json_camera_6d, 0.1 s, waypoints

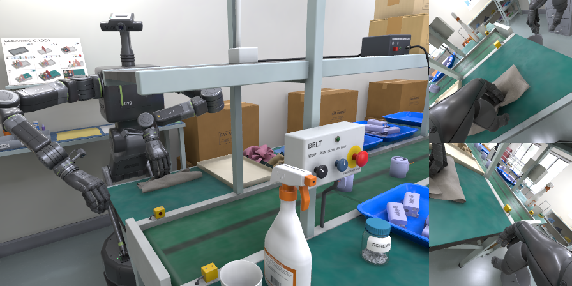R -378 210 967, 20 96 22, 94 -12 -33, 30, tips 15 24 124, 21 69 126, 4 69 125, -12 70 122, -28 72 109. L -239 128 1203, 4 96 28, -49 -23 84, 30, tips 15 -24 124, 21 -69 125, 4 -70 125, -13 -70 121, -27 -72 109. Base. Camera 461, -5 -96 -27
{"right": {"position": [-0.378, 0.210, 0.967], "rotation": [0.290, -0.273, 0.917, 0.937, -0.116, -0.330], "gripper": 0.030, "thumb": [0.015, 0.024, 0.124], "index": [0.021, 0.069, 0.126], "middle": [0.004, 0.069, 0.125], "ring": [-0.012, 0.070, 0.122], "little": [-0.028, 0.072, 0.109]}, "left": {"position": [-0.239, 0.128, 1.203], "rotation": [-0.873, 0.171, -0.457, -0.486, -0.226, 0.844], "gripper": 0.030, "thumb": [0.015, -0.024, 0.124], "index": [0.021, -0.069, 0.125], "middle": [0.004, -0.070, 0.125], "ring": [-0.013, -0.070, 0.121], "little": [-0.027, -0.072, 0.109]}, "base": [0.000, 0.000, 0.000]}

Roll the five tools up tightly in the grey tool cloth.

{"right": {"position": [-0.378, 0.210, 0.967], "rotation": [0.292, -0.273, 0.917, 0.936, -0.113, -0.332], "gripper": 0.030, "thumb": [0.015, 0.025, 0.125], "index": [0.021, 0.070, 0.126], "middle": [0.004, 0.069, 0.125], "ring": [-0.013, 0.069, 0.122], "little": [-0.028, 0.072, 0.109]}, "left": {"position": [-0.239, 0.130, 1.206], "rotation": [-0.873, 0.176, -0.455, -0.487, -0.260, 0.834], "gripper": 0.030, "thumb": [0.015, -0.023, 0.125], "index": [0.021, -0.069, 0.125], "middle": [0.004, -0.069, 0.125], "ring": [-0.013, -0.070, 0.121], "little": [-0.027, -0.072, 0.109]}, "base": [0.000, 0.000, -0.001]}
